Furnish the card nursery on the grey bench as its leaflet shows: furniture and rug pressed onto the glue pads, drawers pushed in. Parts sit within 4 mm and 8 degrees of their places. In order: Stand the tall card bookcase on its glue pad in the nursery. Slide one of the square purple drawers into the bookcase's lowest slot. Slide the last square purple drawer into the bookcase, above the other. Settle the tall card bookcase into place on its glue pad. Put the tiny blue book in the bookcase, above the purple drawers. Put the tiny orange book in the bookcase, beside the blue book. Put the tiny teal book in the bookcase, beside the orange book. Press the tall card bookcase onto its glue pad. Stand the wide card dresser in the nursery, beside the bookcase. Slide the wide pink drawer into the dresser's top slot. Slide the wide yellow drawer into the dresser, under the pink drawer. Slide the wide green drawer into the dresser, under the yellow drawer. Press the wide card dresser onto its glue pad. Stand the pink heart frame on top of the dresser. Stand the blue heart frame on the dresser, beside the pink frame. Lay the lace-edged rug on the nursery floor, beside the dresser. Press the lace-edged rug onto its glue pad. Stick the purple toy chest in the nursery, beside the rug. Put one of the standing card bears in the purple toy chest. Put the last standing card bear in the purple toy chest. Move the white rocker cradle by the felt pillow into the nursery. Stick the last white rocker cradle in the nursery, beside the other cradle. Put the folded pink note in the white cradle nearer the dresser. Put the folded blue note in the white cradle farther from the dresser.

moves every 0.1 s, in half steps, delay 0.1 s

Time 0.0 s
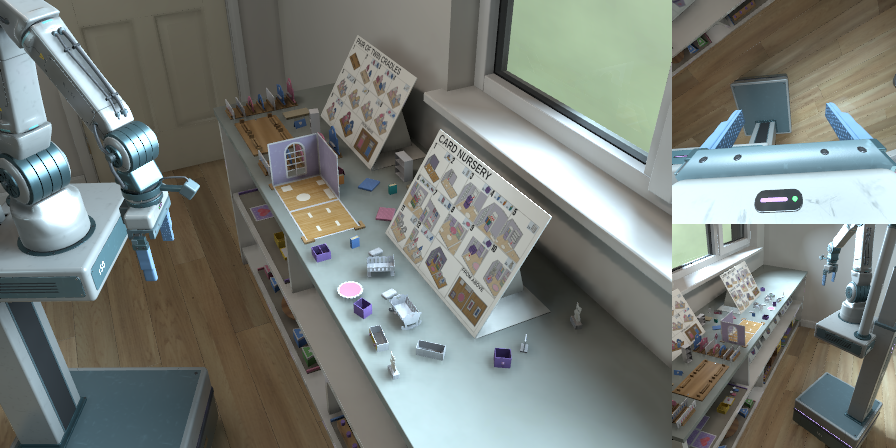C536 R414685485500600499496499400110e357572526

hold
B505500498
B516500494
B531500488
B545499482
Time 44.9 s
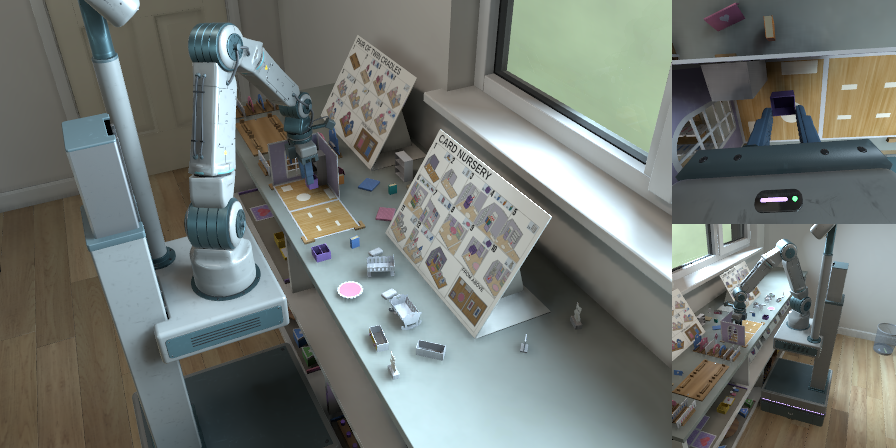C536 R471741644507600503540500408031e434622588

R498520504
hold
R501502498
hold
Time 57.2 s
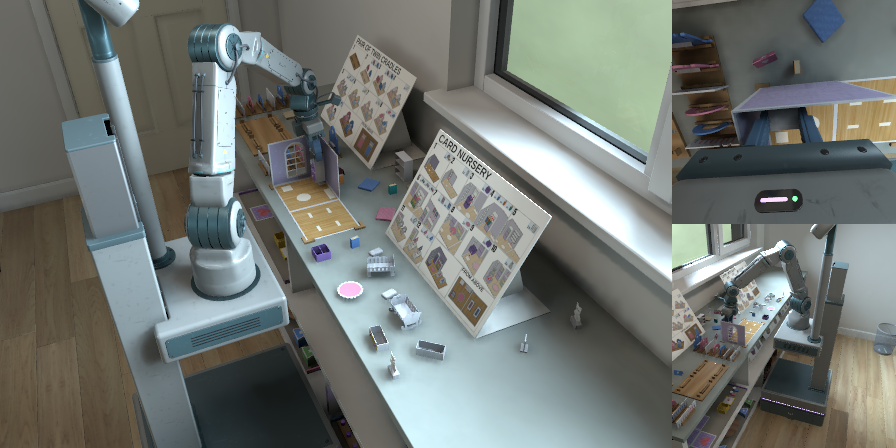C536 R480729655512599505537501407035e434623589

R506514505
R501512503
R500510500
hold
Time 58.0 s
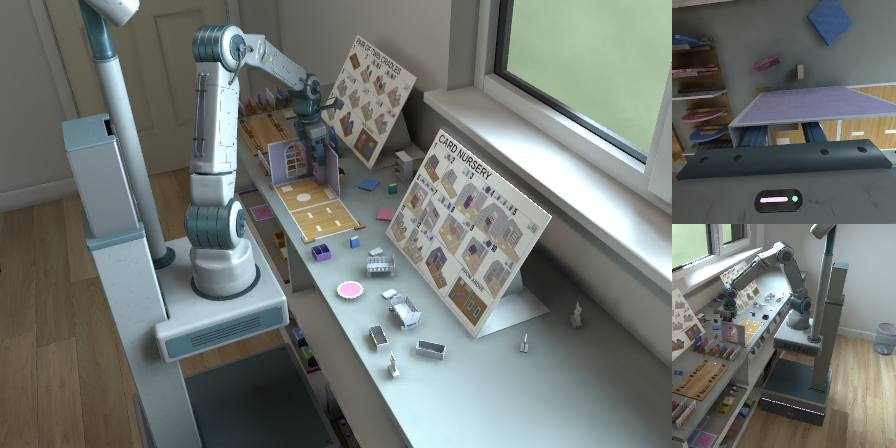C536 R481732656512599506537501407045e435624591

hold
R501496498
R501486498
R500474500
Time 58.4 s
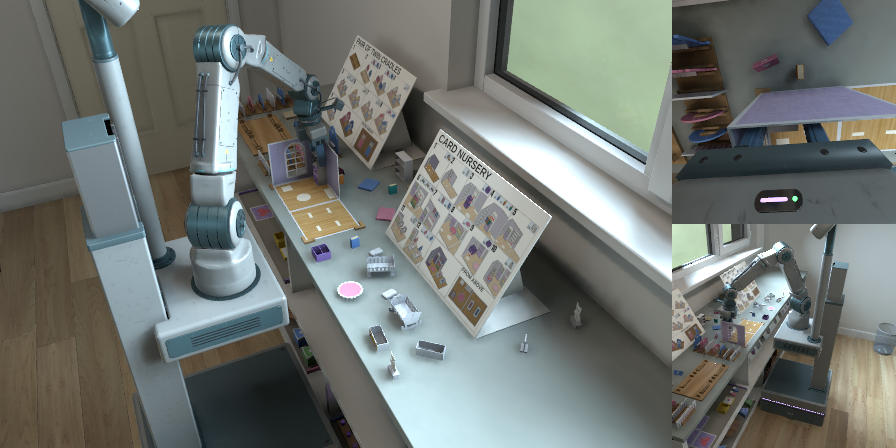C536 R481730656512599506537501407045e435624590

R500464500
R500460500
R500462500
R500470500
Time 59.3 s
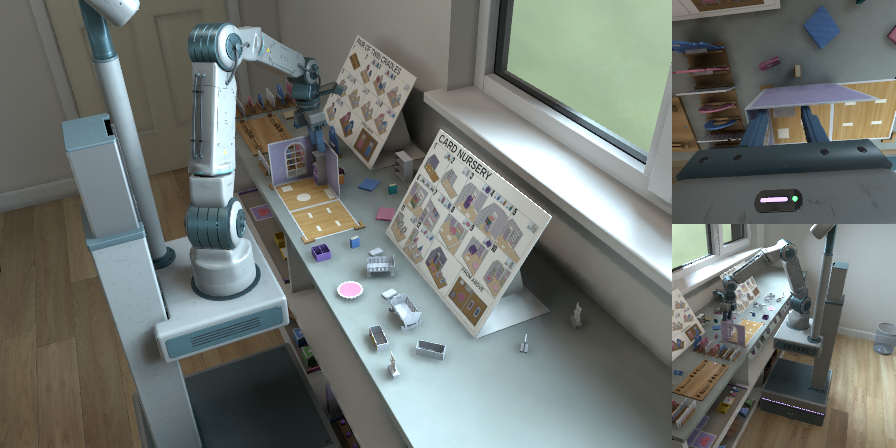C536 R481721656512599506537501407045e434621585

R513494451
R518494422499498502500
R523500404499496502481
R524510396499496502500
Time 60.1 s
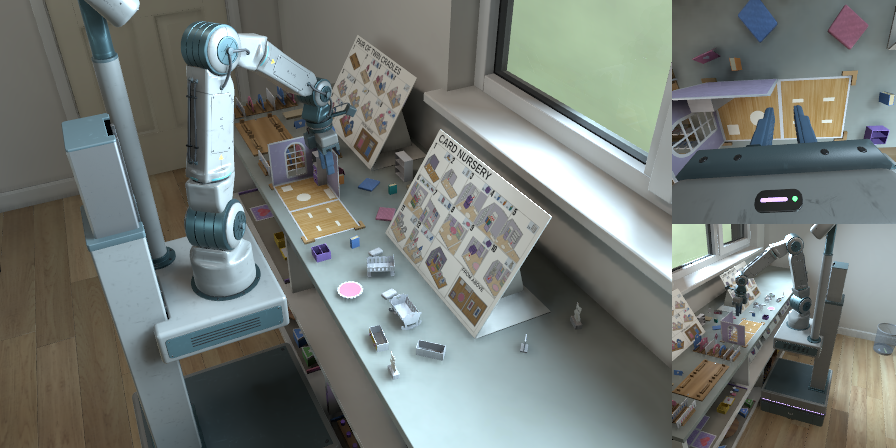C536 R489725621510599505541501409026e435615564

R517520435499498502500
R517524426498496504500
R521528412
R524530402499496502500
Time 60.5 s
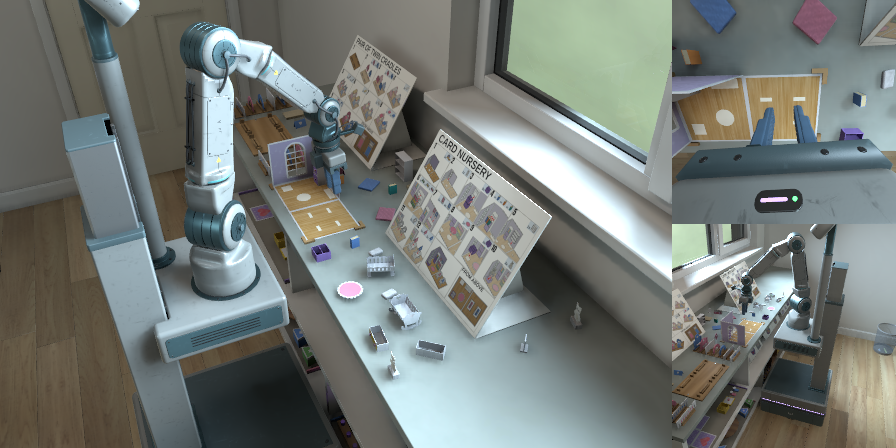C536 R493730605508600505543501410026e436614560

R525528399
R525526401497496501500
R522520406497496501500
R517514424
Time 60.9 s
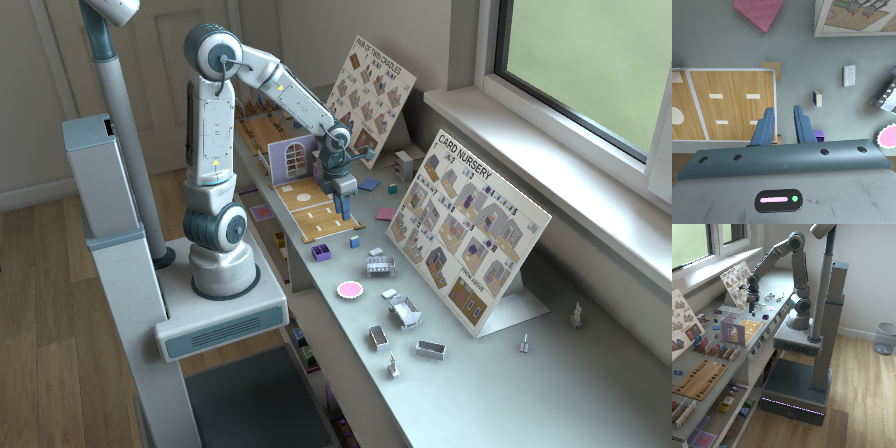C536 R499736581506600504546501411026e439614557

R513510446
R509504473
R504500491499498502500
R500500500
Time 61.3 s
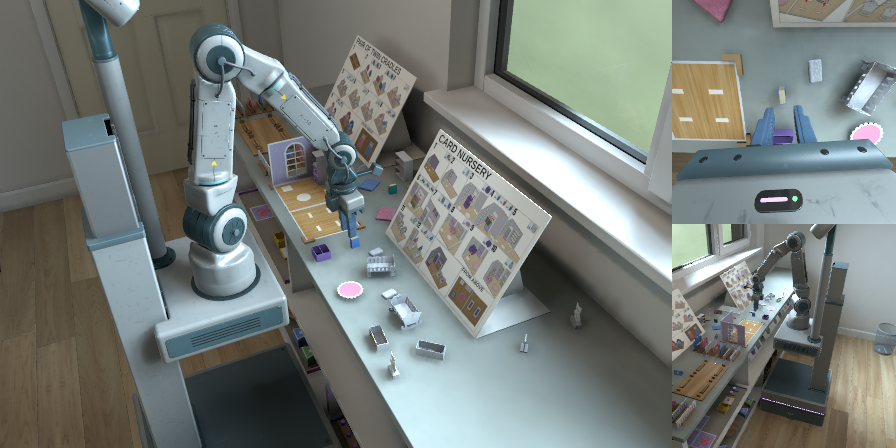C536 R501738573506600504547501412026e440614556

hold
hold
hold
R501520503499500497500e509504522
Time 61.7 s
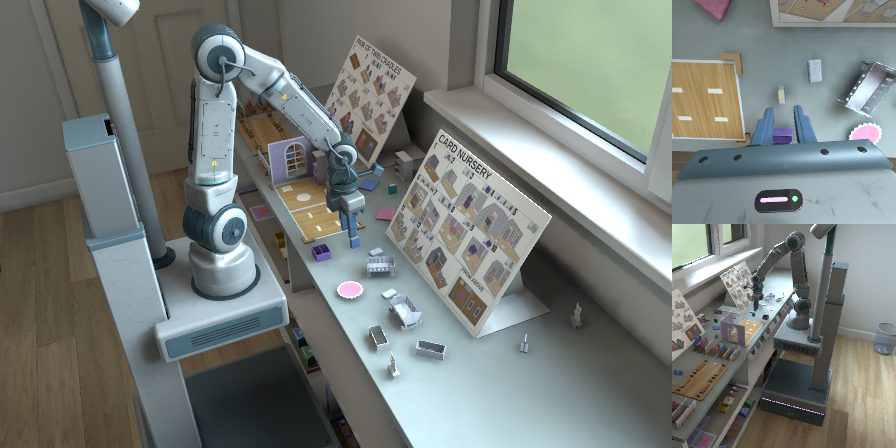C536 R501738574505600504547501412026e440614556

R501540503499498497500
R499550502
R498548499
R500538500
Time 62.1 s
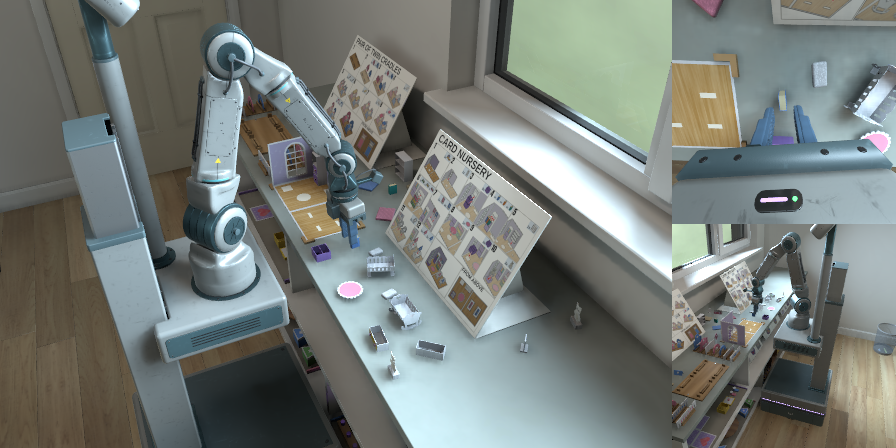C536 R501746574506600503548500412026e447617565

R500526500
R499514497
hold
R498506499500500500482
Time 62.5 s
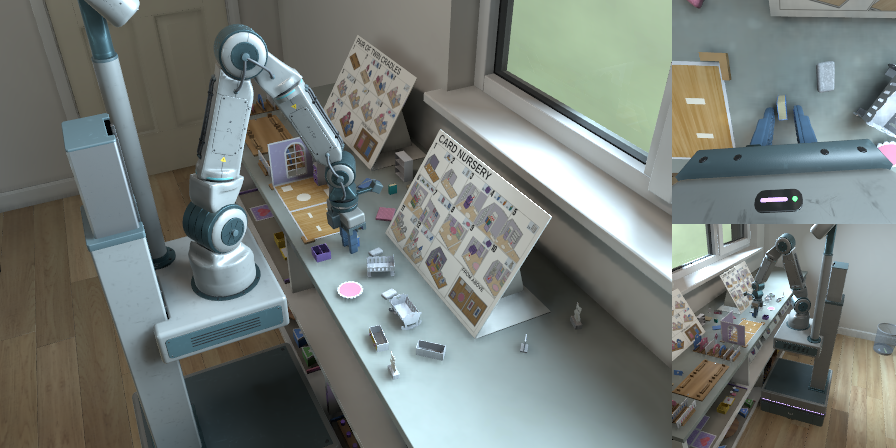C536 R501750574507600503548500412026e450618567

hold
hold
hold
hold
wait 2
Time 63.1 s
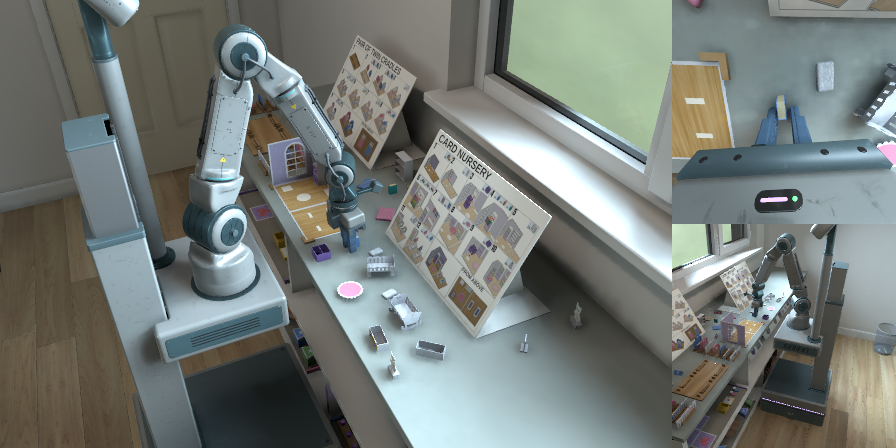C536 R501750574507600503548500412010e450618567

hold
hold
hold
R498484504
R495466511
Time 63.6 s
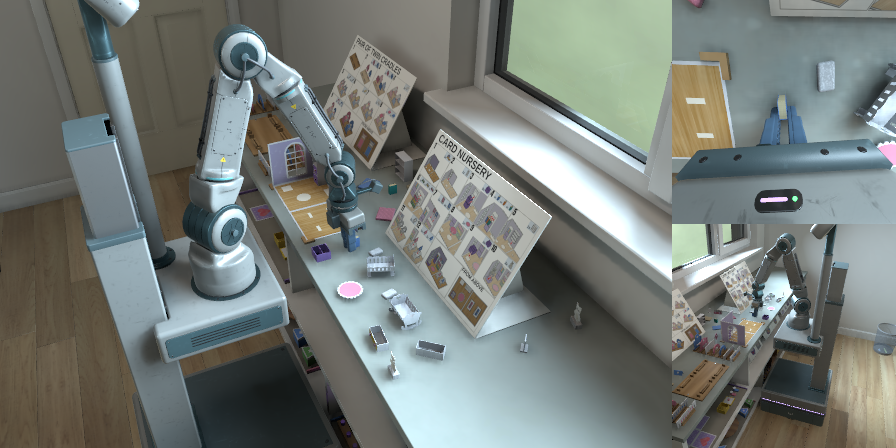C536 R501750574507600503548500412010e448618566

R482462540
R471472573500502500500
R465478590500504500500
R461478592500506500500
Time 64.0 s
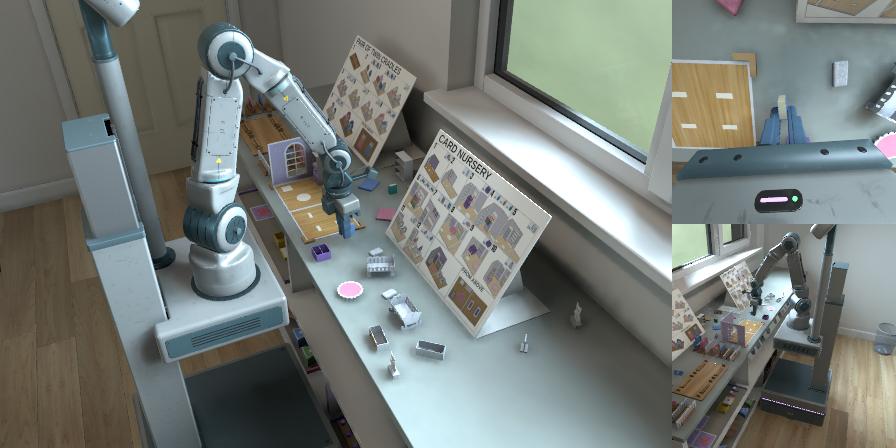C536 R496743585507600503547500412010e440615564

R461478592500508500500
R461480592500508500500
R464482582502508501500
R471482573502508501500
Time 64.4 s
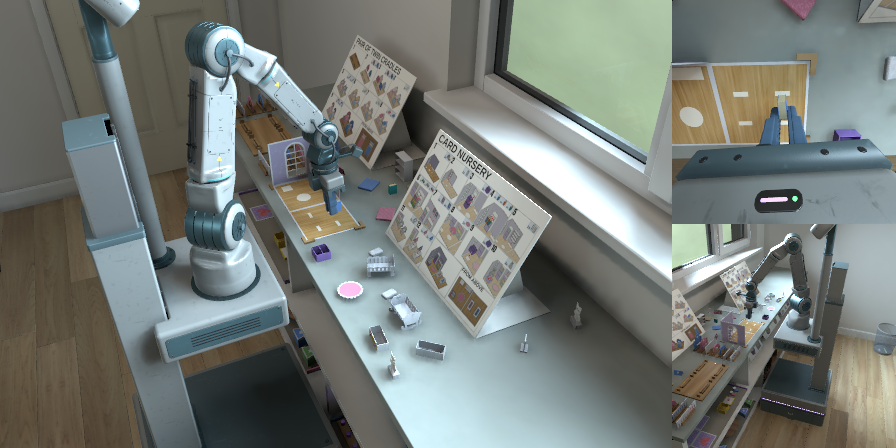C536 R488739605507600503542499409010e436615567

R475484564502508501500
R474486561500508500500e486504524
R469486572500508500500e482506531
R465484585502508501500e484510537
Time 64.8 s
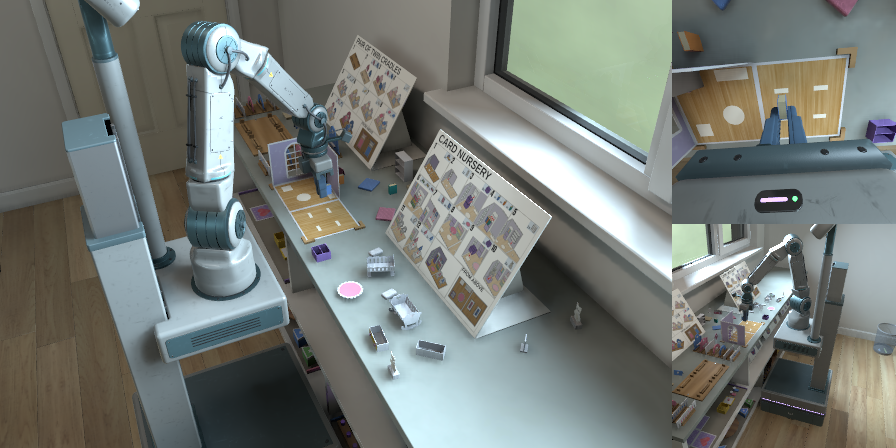C536 R482735620507600502536500407010e433616572

R464484591502508501500
R461488592500508500500
R462496591500506500500
R465504585502504501500
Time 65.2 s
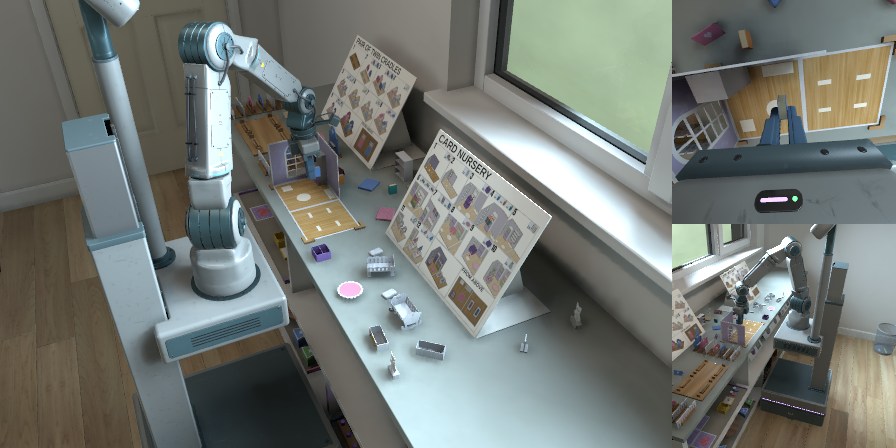C536 R473732640507600502531500405010e430620582

R474506567
R481506547
R490504524
hold
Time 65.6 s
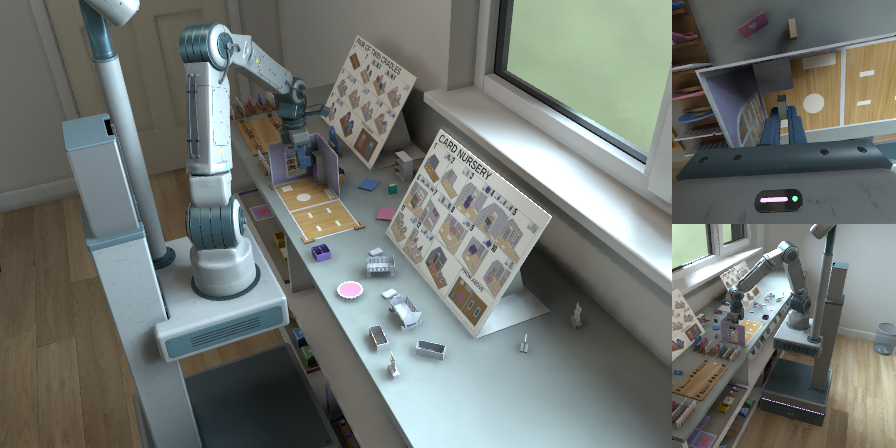C536 R468733653507600503529501404010e428623589

hold
hold
hold
R508500502501494498500
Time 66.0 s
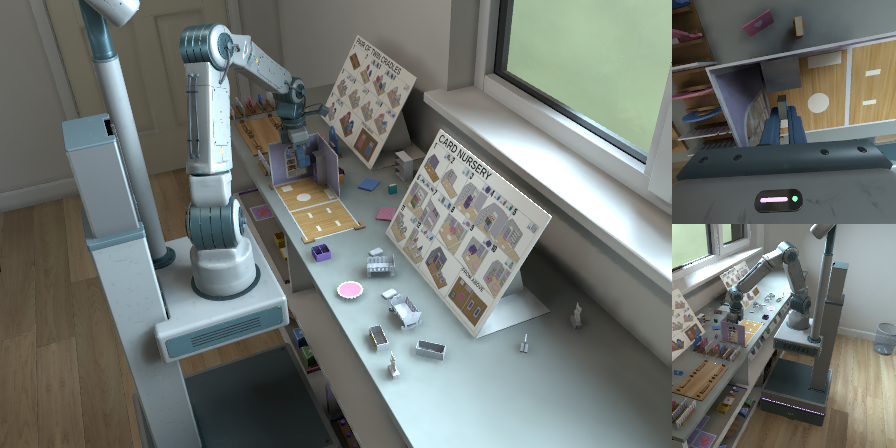C536 R468733653507600503530501404010e428623589

R515502505501490498500
R515502505
R512500504500498500500
R509500504
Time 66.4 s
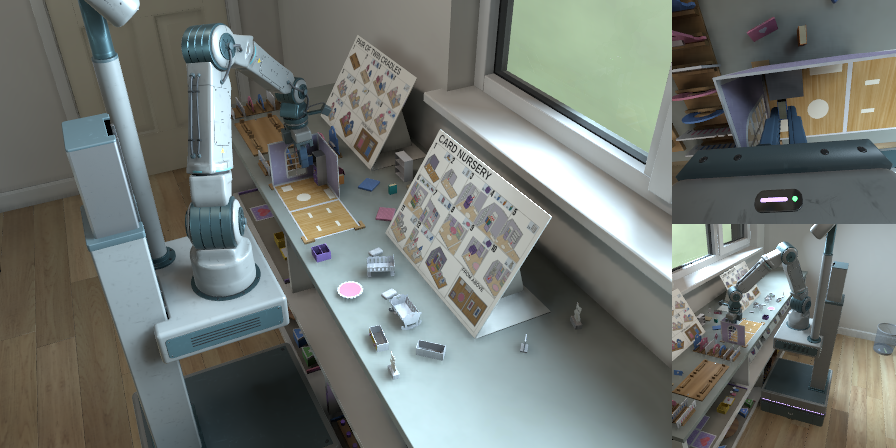C536 R470734654508600504534501406010e429623590

R509500504
R511500505
R511500505
R508502506
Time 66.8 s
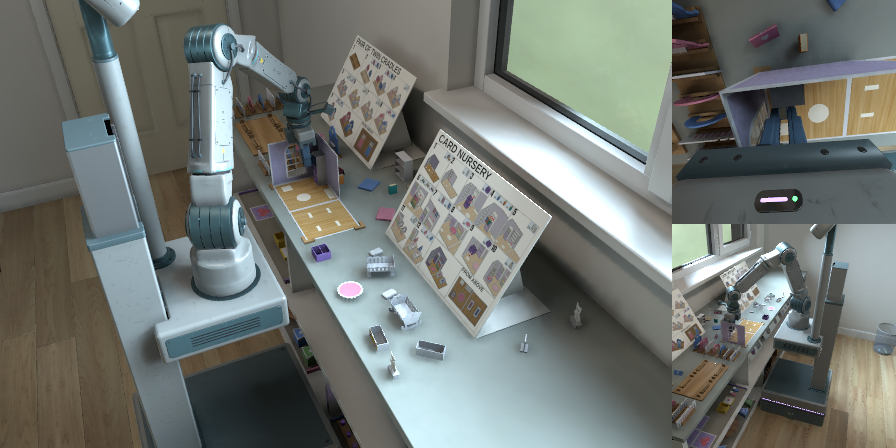C536 R472734655508600504534501406010e430624592

R506502505
R504502506500498500500
R502502505500496500500
hold
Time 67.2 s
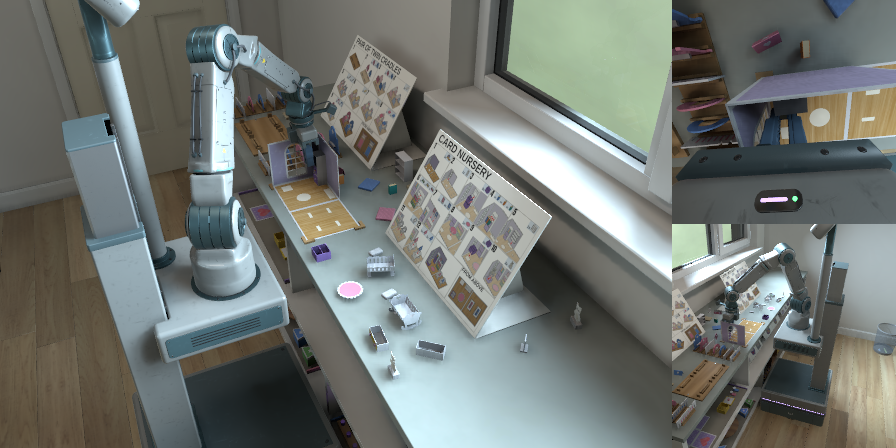C536 R473734656508600504535501406010e431625593

hold
R498500499500500500509
hold
hold
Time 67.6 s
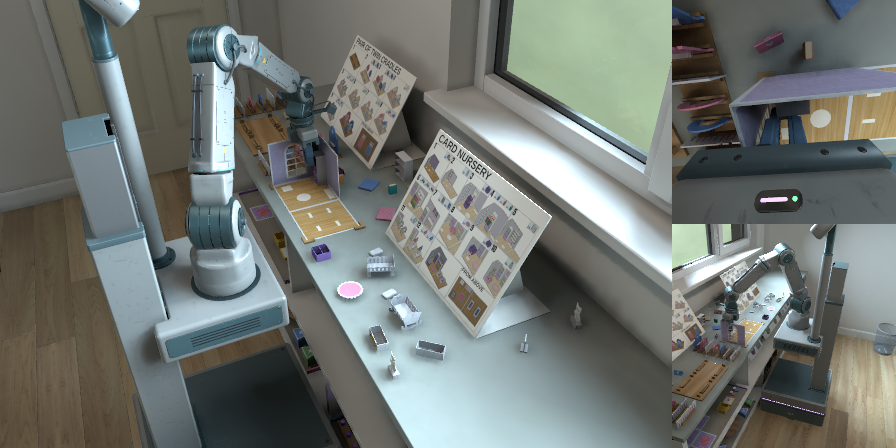C536 R473734657508600504536501407019e431625593

hold
R498500499
R489500495
R480500490
R486498493
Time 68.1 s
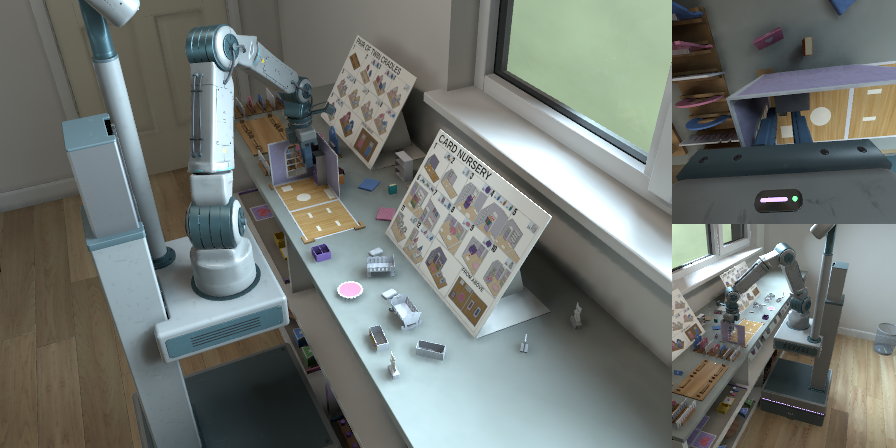C536 R470734655508600504536501407019e430624592

R496498498501500498500
R504498497503498490500
R504496496506498483500
R504494493508498479500
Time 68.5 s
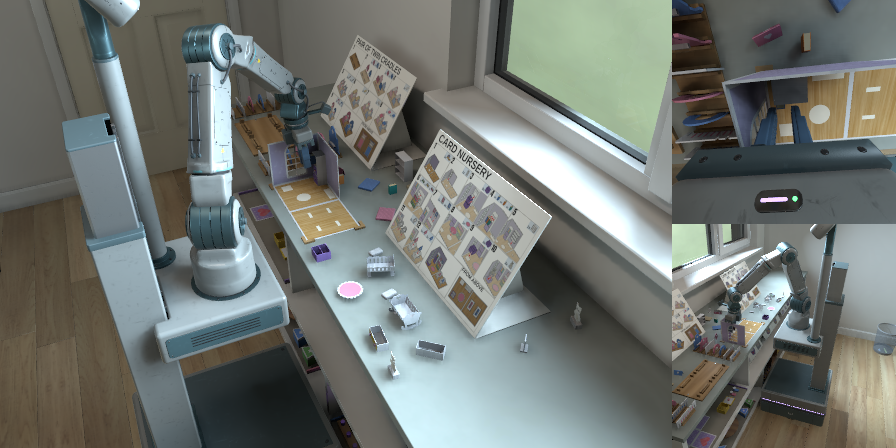C536 R471734655514599506537501407019e428623590

R505496494507498481500
R502498496505498489500
hold
R500500500501500498500
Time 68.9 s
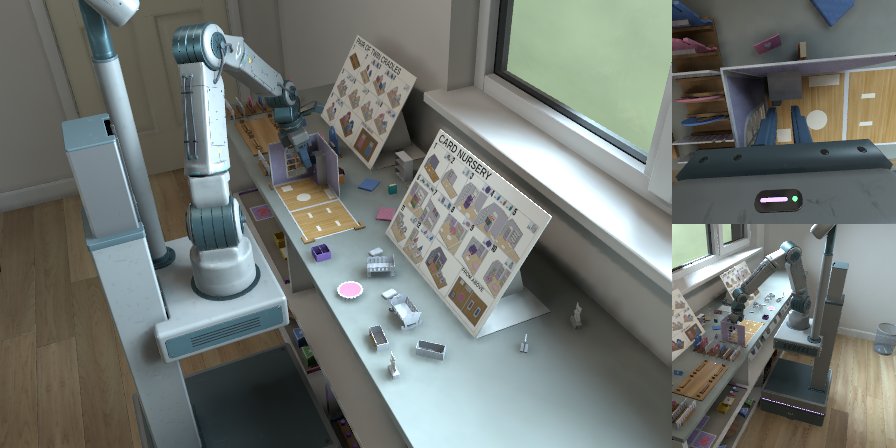C536 R472733654523597510538501407019e425622587

R499500502501500498482
R500500500
hold
hold
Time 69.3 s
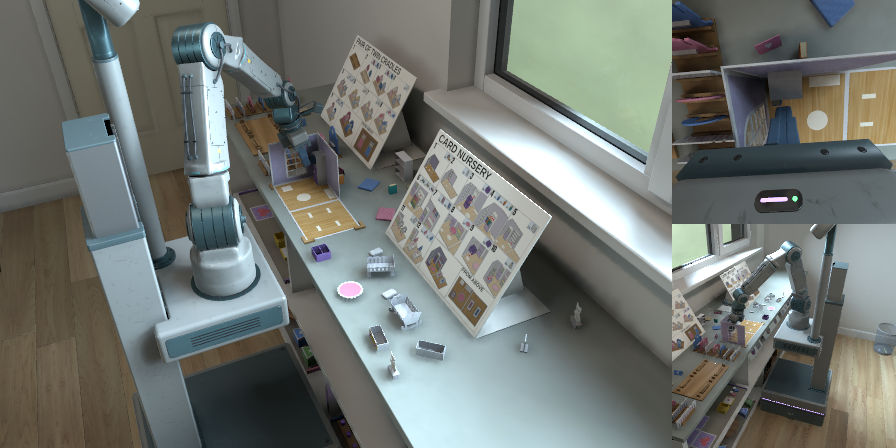C536 R472733654523597511538501407000e425622587

R502498501
R507500504
R513500504
R513500504
R510500503
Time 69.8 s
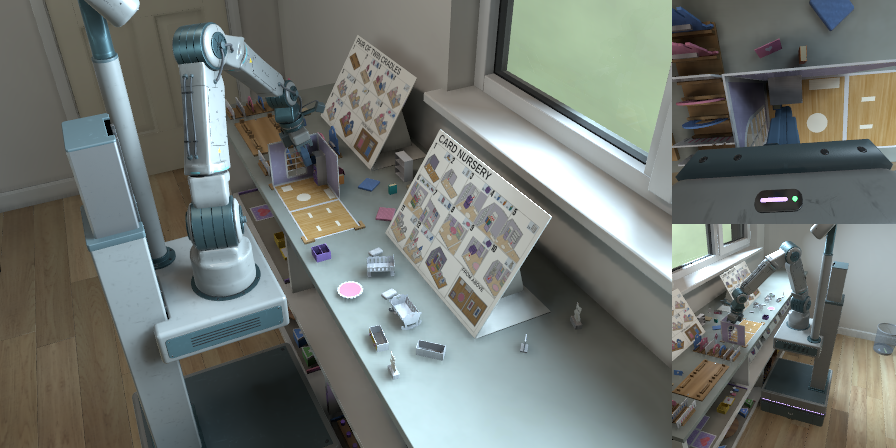C536 R473733655523597510538501407000e425622588

R505500503
hold
hold
hold
R486496493
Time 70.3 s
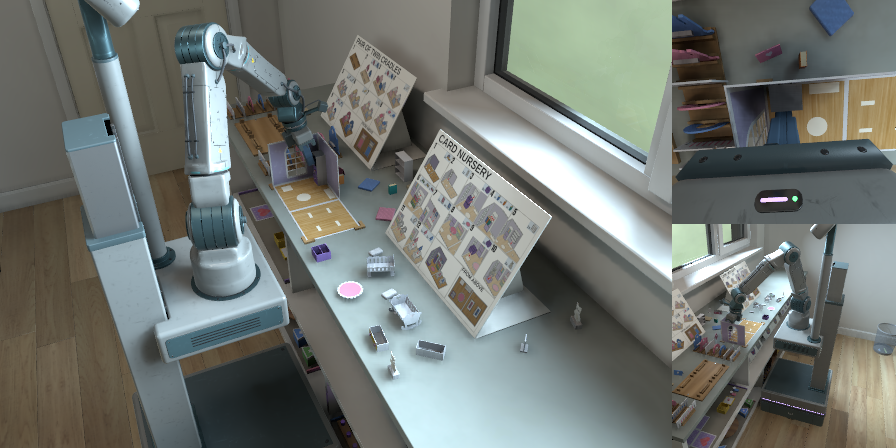C536 R474733655523597510538501407000e426623589

R474490485
R478472478
R487458476
R494458477
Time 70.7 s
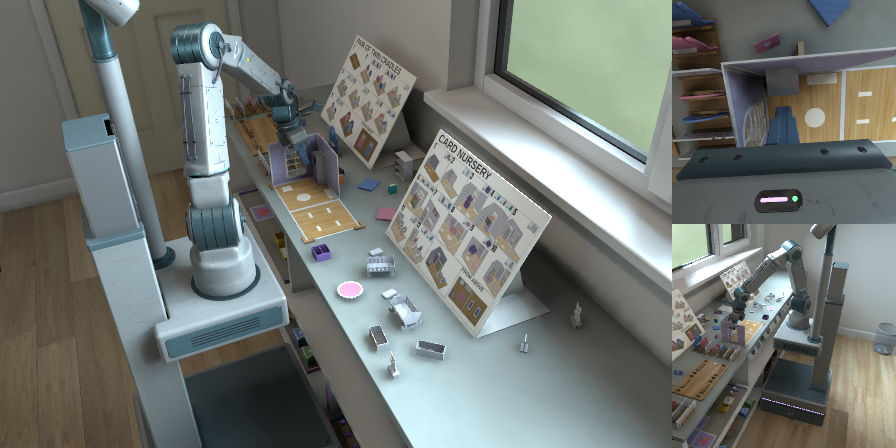C536 R470729652523597511538501407000e424619581

R495468484497500501540
R497482492497500501540
R499494497500500500540
R501500498500500500515
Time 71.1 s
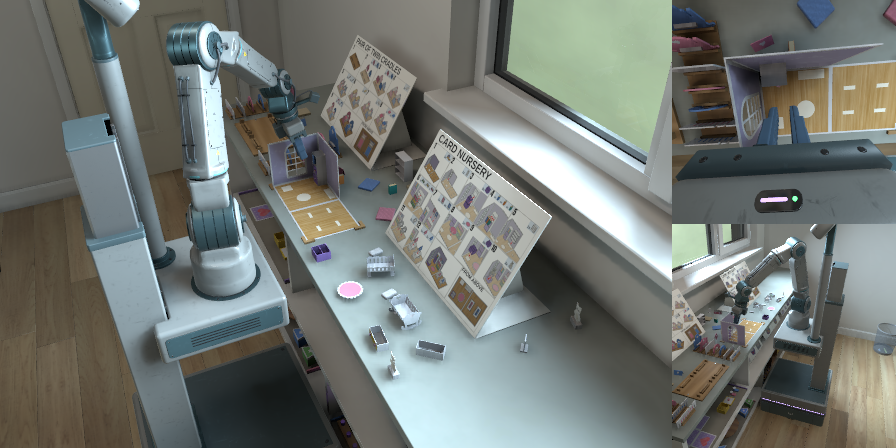C536 R469723649523597510538501407040e425618576

hold
R500500500
hold
hold
R513482500
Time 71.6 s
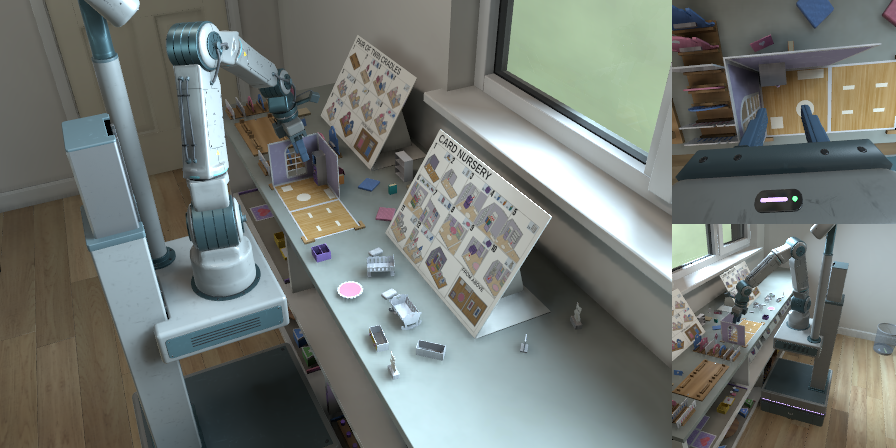C536 R469723649523597510538501407045e425618577

R529462501499500502500
R547442503497502505500
R558434509496502507487
R564448518496502513500e517512533
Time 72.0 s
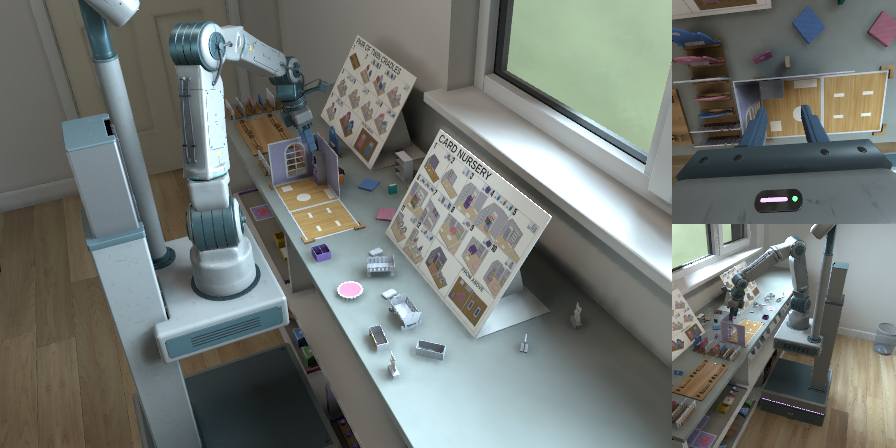C536 R479712650520598508537500407035e428617575

R563472527493502519500
R554502531492504521500
R540526527492504521500
R530558517492504521500
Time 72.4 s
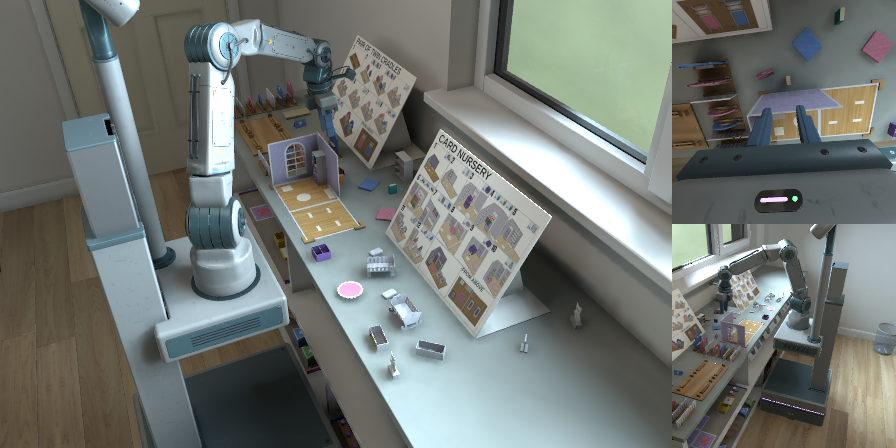C536 R490711655505600502535500406032e434623590

R525582508491504522500
R517594497493504519500
R510590489495502515500
R503572486496502512500
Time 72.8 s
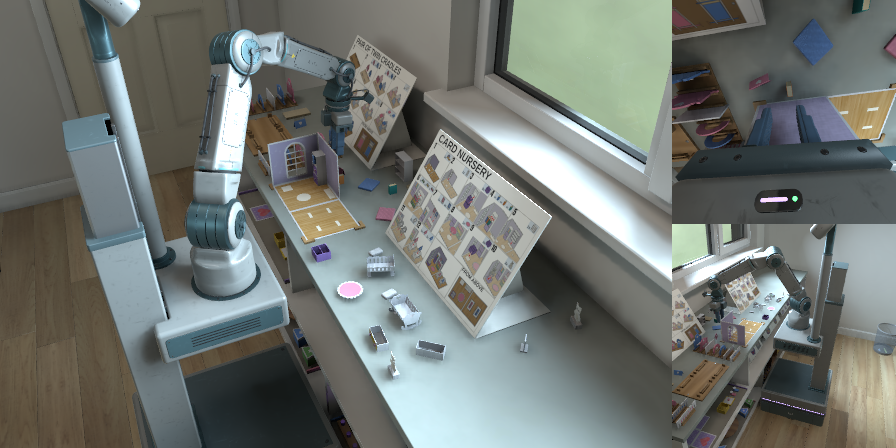C536 R494730655491600496533499406032e443632602

R503550490498502508500
R501524494
hold
R498500499
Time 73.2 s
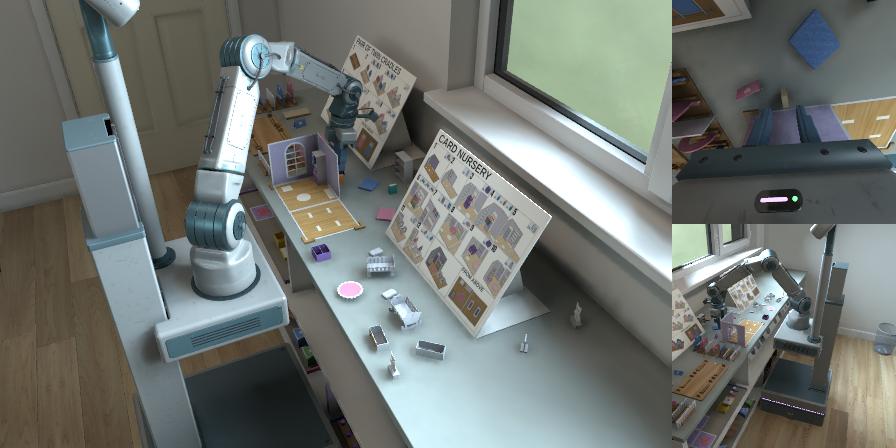C536 R494737654487599495532500405032e446635604

hold
hold
hold
R503514499500500500492
R504530497e504514515
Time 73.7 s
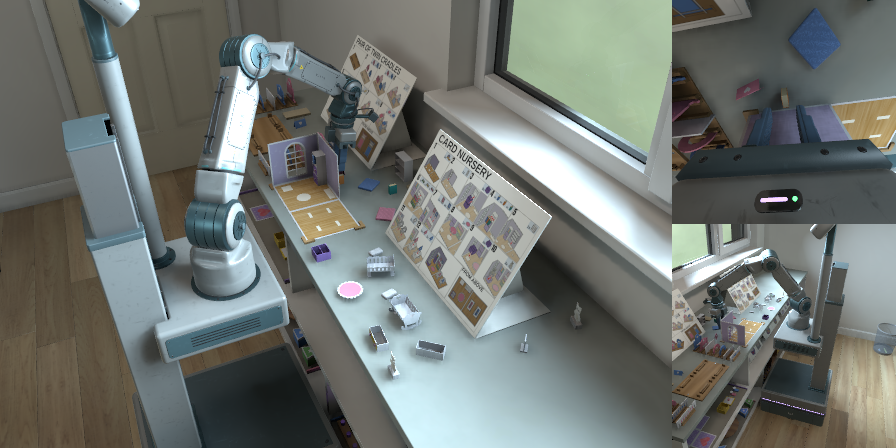C536 R494737654488599495532500405032e446635604

R504538497e505516518
R501534498e506514514
R501528498e508512511
R500522500e505510509
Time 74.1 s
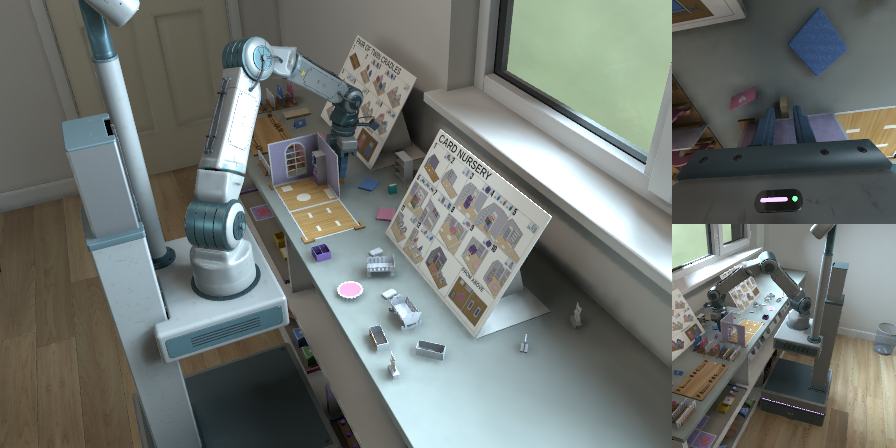C536 R495745654487599495532500405024e447638608

hold
R500502500
R500500500500500500484
hold
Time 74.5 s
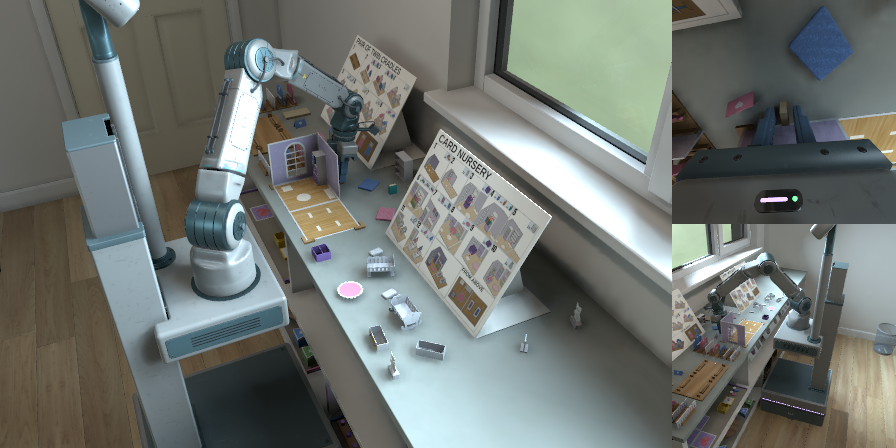C536 R495747654487599495532500405024e448639608

hold
hold
hold
R500500500500500500497
R500500500500500500506
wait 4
R503478495
R511456487
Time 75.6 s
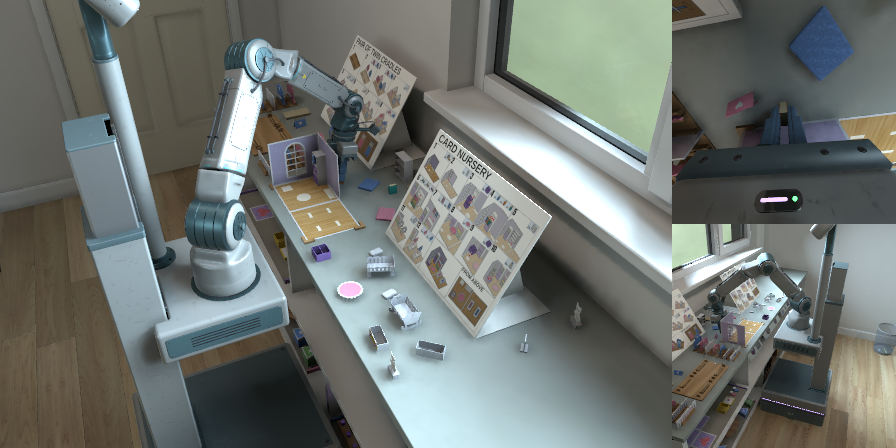C536 R495745654487599495532499405009e447638608

R534454463
R553466437
R551472418501498503500
R532472409
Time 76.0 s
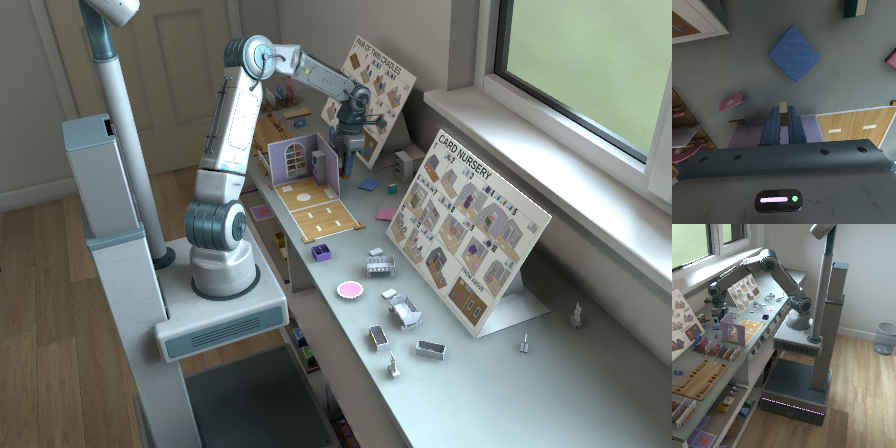C536 R503738644487599495532500405009e451633600

R500472411500498500500
R472476417498496499500
R459482433498496499500
R457486447
